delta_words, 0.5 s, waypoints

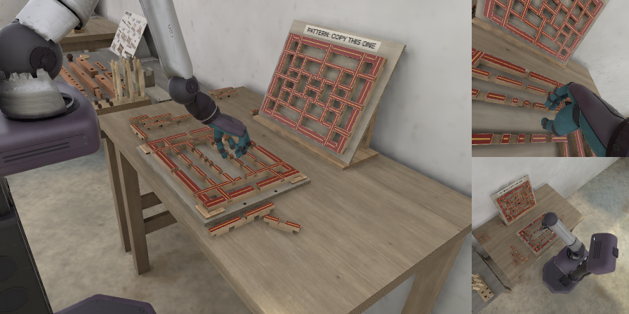R 1 488 865, 5 100 3, 97 -5 23, 23, tips 15 28 125, 24 66 125, 7 65 125, -10 40 66, -21 39 59. Base. Camera 1377, 1 50 87, 100 -3 0

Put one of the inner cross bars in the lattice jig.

R right 20 near 120 tipnear 1 cw 39 close 1t500500500i500499500m500499500r500500500l500500499 B500500500
